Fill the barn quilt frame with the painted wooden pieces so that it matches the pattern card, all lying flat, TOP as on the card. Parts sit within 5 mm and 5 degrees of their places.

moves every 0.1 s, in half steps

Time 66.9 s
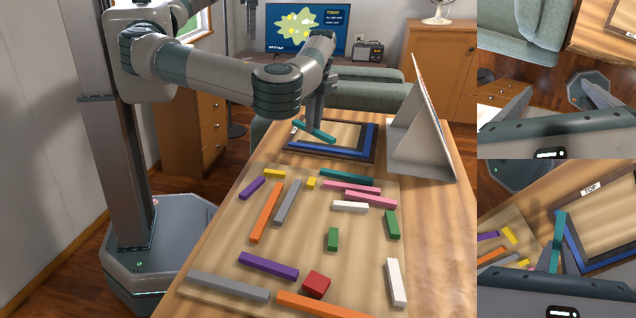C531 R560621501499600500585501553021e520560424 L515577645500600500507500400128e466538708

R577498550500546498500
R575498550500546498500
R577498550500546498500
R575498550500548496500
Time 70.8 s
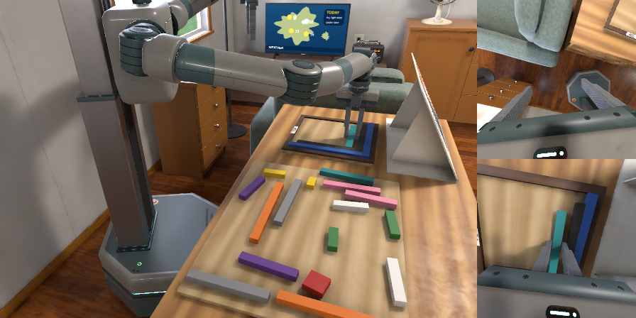C531 R599642527500600499593500463026e539570467 L515577645500600500507500400128e466538707

R498492498495502484500
R498490496490502470500
R496488496486502463500
R500490496486500463500
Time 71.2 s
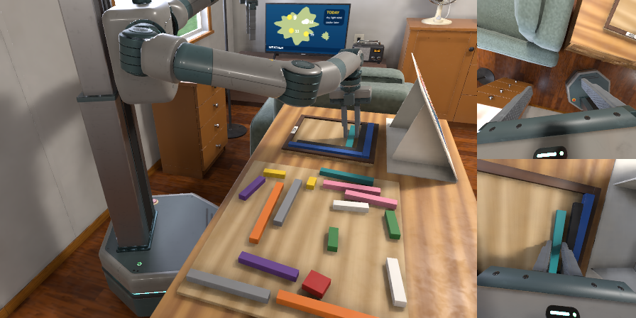C531 R599641527516598494591482463026e538569463 L515577645500600500507500400128e466538708

R508492494489500475500
R517496489495500486500
R519498489
R515500489
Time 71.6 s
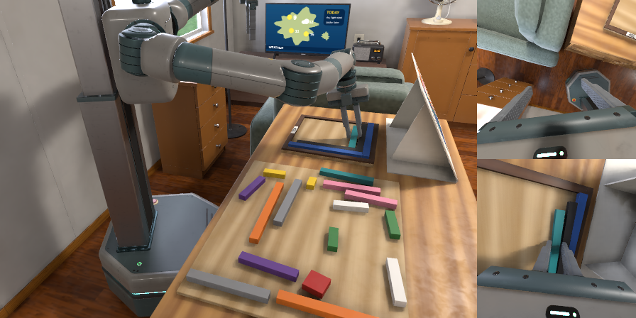C531 R602640525525596490589473464026e538569461 L515577645500600500507500400128e466538708

R508498494
hold
R496498500
R492496502500502500500
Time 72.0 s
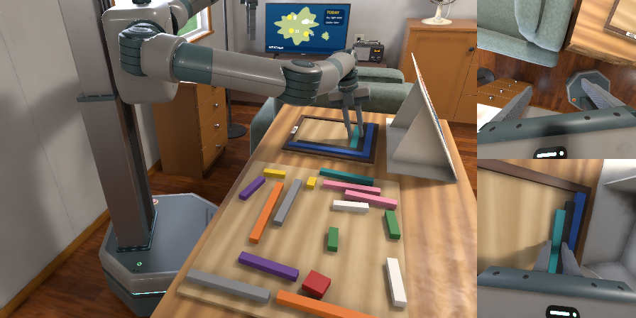C531 R603640525525596490589473464026e538568461 L515577645500600500507500400128e466538707

R490480503502506504500
R492460498506512508500
R487448481511522509500
R480450461513534511504
